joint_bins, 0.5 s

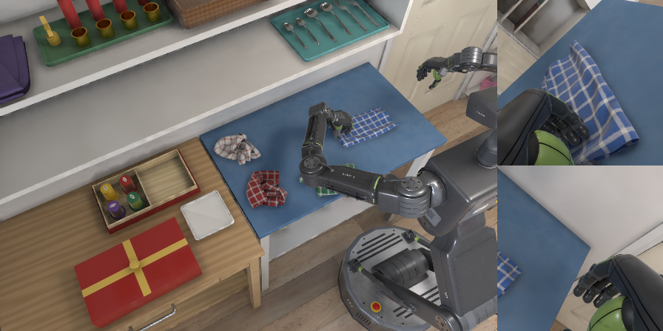R joints 87 66 -75 122 -114 77 -128, 467 -244 1004, 1 1 -100, 100 10 1, 40, tips 15 19 124, 21 74 125, 4 75 126, -12 75 122, -28 77 109. L joints 67 33 -79 73 110 -61 -66, 514 83 818, 0 -9 -100, 5 99 -9, 27, tips 15 -23 125, 21 -65 125, 4 -64 125, -12 -66 121, -28 -70 109. Torso joints 388. Base. Camera -269 856 2206, 50 -21 -84, -45 -89 -4

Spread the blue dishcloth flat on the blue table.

128 128 128 128 128 128 128 107 128 128 128 128 128 128 128 128 128 128 128 128 128 128 128 123 130 133 126 134 128 120 23 128 124 128 128 134 128 128 135 128 128 133 128 128 135 128 128 128 128 128
